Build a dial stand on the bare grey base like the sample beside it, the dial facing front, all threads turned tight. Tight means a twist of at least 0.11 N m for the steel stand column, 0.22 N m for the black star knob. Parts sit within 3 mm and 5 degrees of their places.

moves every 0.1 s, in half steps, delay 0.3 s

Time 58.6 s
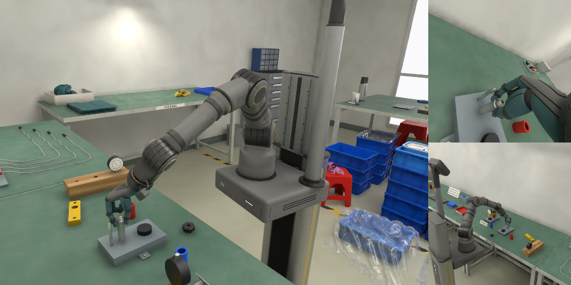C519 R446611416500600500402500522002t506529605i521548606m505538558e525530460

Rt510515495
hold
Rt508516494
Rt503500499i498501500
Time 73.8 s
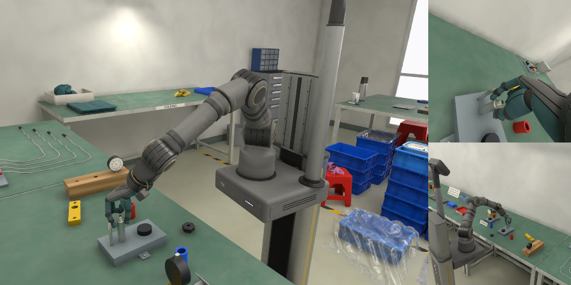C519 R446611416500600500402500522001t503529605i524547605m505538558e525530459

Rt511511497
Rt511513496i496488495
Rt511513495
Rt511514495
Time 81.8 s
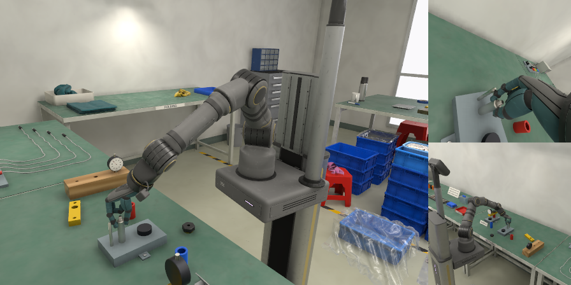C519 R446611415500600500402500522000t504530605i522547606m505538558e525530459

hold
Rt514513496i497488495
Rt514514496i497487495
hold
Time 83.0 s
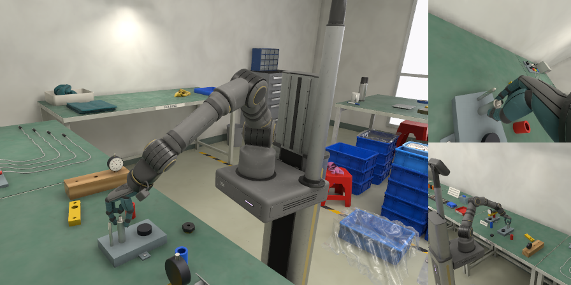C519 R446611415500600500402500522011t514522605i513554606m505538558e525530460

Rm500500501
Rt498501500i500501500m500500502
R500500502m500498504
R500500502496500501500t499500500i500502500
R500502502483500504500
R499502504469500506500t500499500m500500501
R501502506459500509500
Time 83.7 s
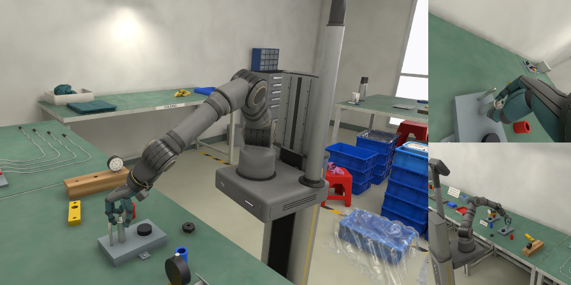C519 R446611416500600500402500522012t513522605i513556606m505537561e525530459

R503502508452500510500
R503502510450500512500
R503502508450500512500
R501504508450500510500
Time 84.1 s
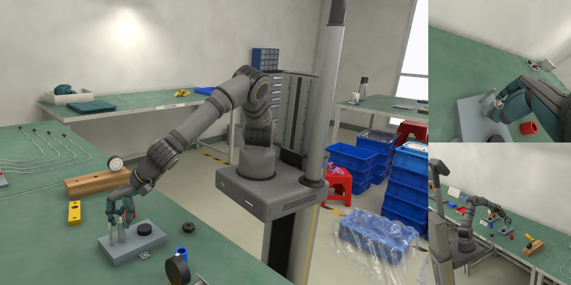C519 R446612415496599484402500522013t513521605i513557606m505536562e527528461

R501502508448500510500
R501504508448500510500
R501502508452500510500
R499500506467500508500
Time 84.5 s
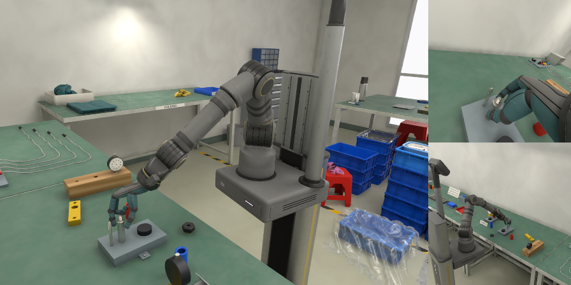C519 R446612416491591459402500522013t513521605i513557606m505536562e531525463

R498500504481500506500
hold
hold
hold
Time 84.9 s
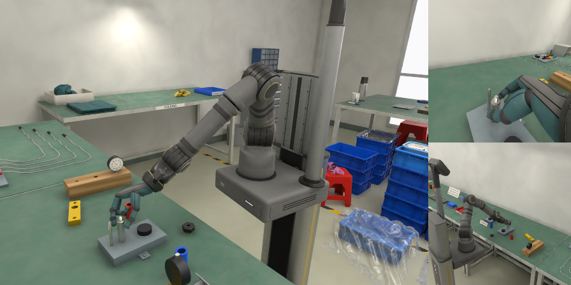C519 R446612416486578439402500522013t513521605i513557606m505536562e534526461

Rt500502500i500498500
Rt500506500i500494500
Rt500506500i500494500
Rt500506500i501493500
R500498502t500501500
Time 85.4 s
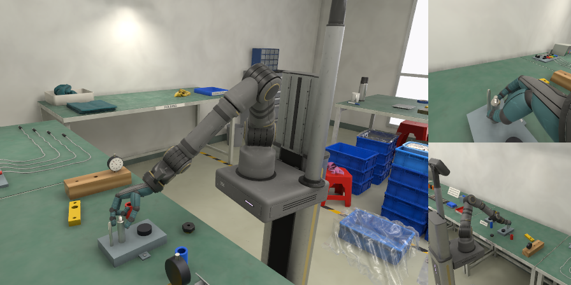C519 R446612416486577437402500522013t513521605i513557606m505536562e534526460

Rt501516494i502484494m500500499
Rt503530486i505472485m500500497
Rt505537479i508465477
Ri508466478m500500497
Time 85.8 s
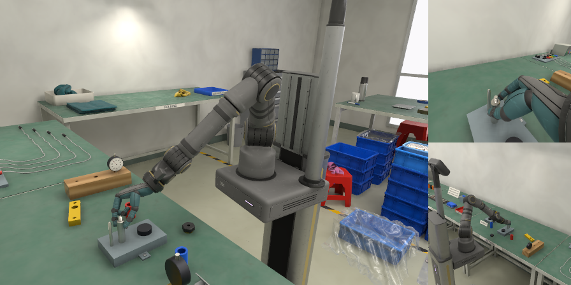C519 R446612416486577437402500522007t513525605i513552606m505536562e535526461

R500498502500504500500m500500497
R500498502500510500500t504535480
R502498502500514500500m500500497
R502498502500518500500
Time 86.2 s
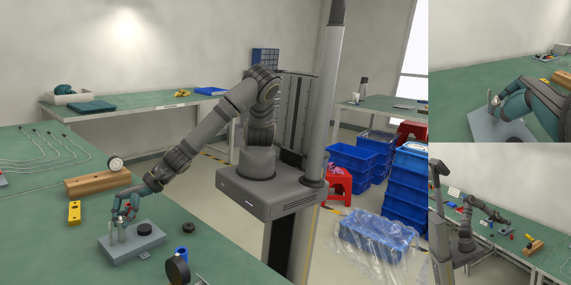C519 R446612416486577437402500522003t513528604i513550605m505537559e535527460

R501498504500518500500
R501498504500520500500m500500498
R501498504498520500500
R501498504500520500500
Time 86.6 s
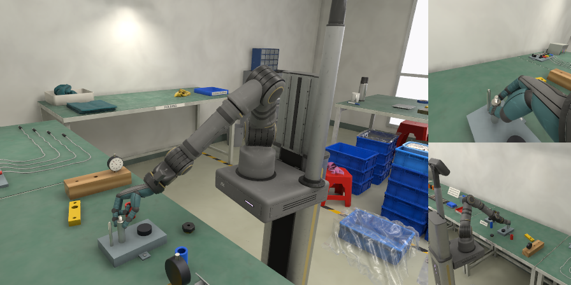C519 R446612416482577438404500528003t513528604i513551605m505537556e537528459

R501498504500520500500t506534481m500501498
R501498504500520500500
R501498504500520500500
R501498504500520500500
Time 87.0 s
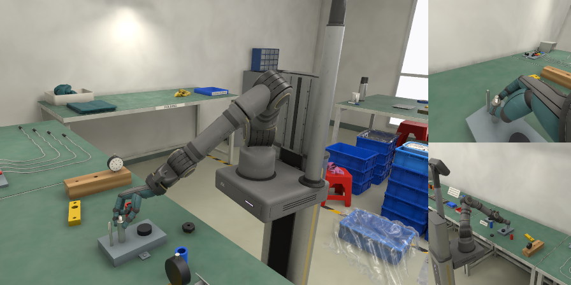C519 R446612416476576440407500537003t511528604i513551605m505537554e542531456

R501498506500520500500
R501498506500522500500
R501498506500522500500t509533482
R501498506500522500500
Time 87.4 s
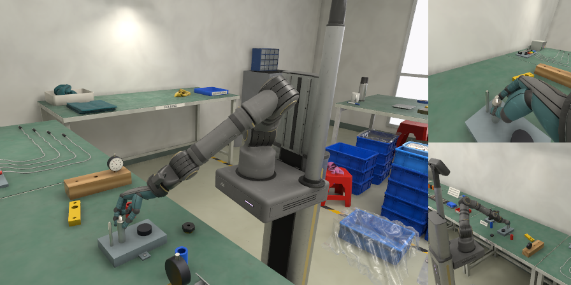C519 R446612415470576443411500546003t510529604i513551606m505538553e546534453

R501498506500520500500
R501498506500520500500
R501498506502522500500t511533482
R503498506502522500500e515522490
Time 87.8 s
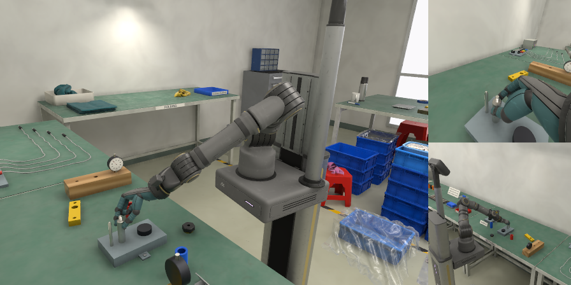C519 R446612415464576446417500555003t509529603i514551606m505538553e549538451

R503498506502522500500
R503498506500522500500
R503498506500522500500
R503498506502522502500t512533482
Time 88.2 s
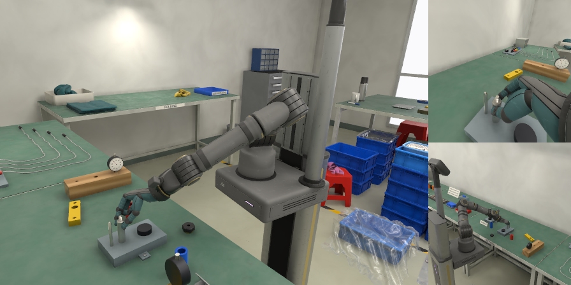C519 R446612415459577450423501564003t509529603i514551606m505538553e552541449

R503500506502518502500
hold
Rt513533482
hold
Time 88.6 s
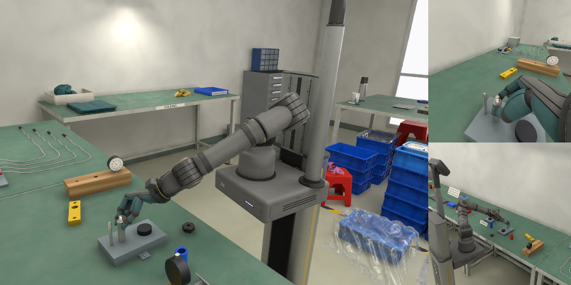C519 R446612415455576454430501571003t508530603i514551606m505538553e553544448

hold
R499498506t510524489i504473487
R499496506t503507498i501492497
Rt500499500i500501500
Rt500499500i500501500
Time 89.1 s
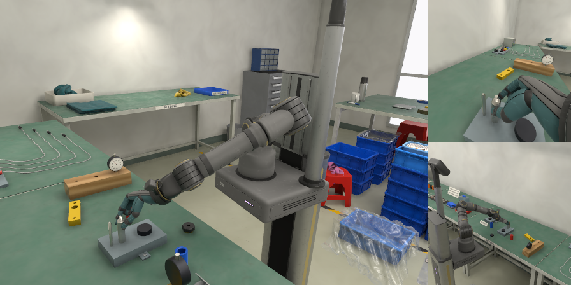C519 R446612415452576457433500574003t509529603i514552606m505538553e554546447

Rt500499500i499501500
Rt501499500i500502500
Rt501495500i500506500m500499502
Rt503491500i500506499m500499505
Rt503493500i499504499
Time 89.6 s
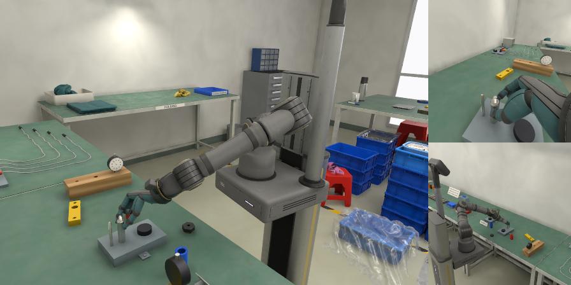C519 R447611416452576457434500575008t509526604i514554606m505538553e554546447

Rt502497500m500500505
Rm500500505
hold
R505488507t501494500i500506500
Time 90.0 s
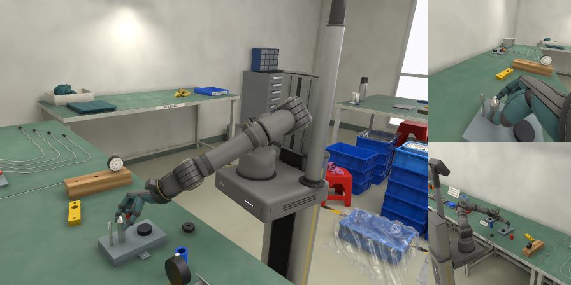C519 R447611416451576457434500575018t512518604i513560605m505537557e554546447

R518468518t501491500i500510500m500500501
R523452537500494498500
R523448557500486500500
R509462574500474498500
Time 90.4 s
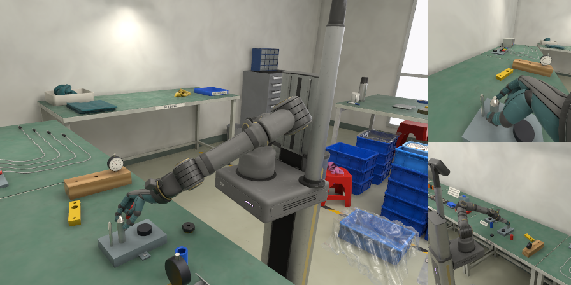C519 R447611416451576457434500575022t512516604i513563605m505537562e554546447

R493480584500464500500
R480496590500456500500
R474506595500452500500
R471514597500450500500
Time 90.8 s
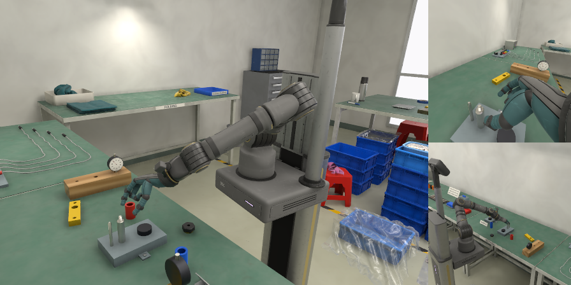C519 R450603424455577454428500569031t513510604i513570605m505537562e558537453

R472520593500450498500e393430579
R473522587500450500500
R474522577498450500500
R477522574498450500500
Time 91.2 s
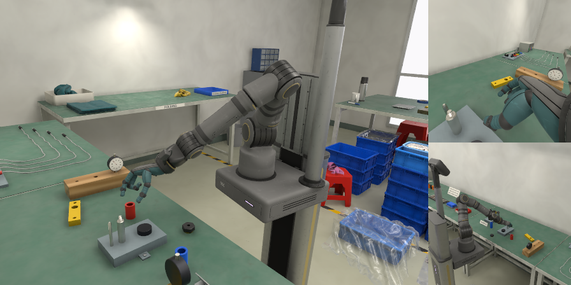C519 R447605439469577444413500549031t513510604i513570605m505537562e549524463

R477524572498450500500
R477526572500450500500
R479528570500454498500
R484524559500464498500
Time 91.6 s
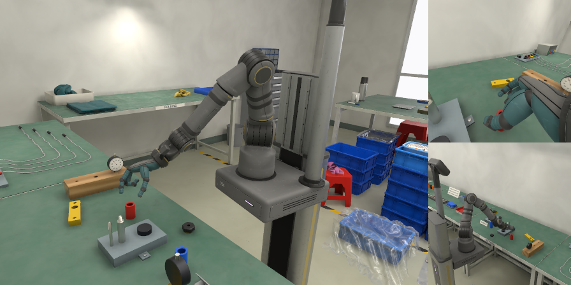C519 R443608451484577438403499524031t513510604i513570605m505537562e532517473

R491516537
R495508520
R497502506500496500500
hold
